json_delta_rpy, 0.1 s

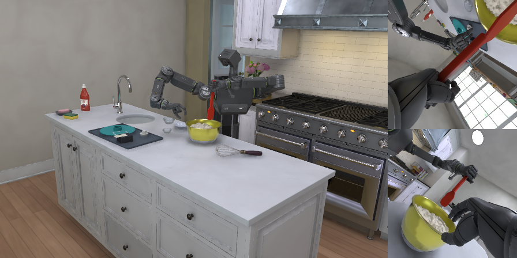R 356 -418 158, 30 54 -79, 39 69 62, 32, tips 13 17 105, 20 62 105, 5 61 105, -8 34 55, -18 32 50. L 470 -270 347, 78 -63 -3, 63 77 5, 0, tips 29 -55 86, 17 -35 53, 5 -34 54, -8 -32 49, -18 -31 46. Base. Camera 2445 -728 711, -94 17 -29, 18 98 2

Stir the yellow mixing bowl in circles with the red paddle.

{"right": {"ring": {"ring_x": 0.0, "ring_y": -1.1, "ring_z": 0.5}}, "left": {"position": {"x": -2.5, "y": -0.3, "z": -3.5}, "rotation": {"roll": 0.6, "pitch": 3.0, "yaw": 0.5}}}
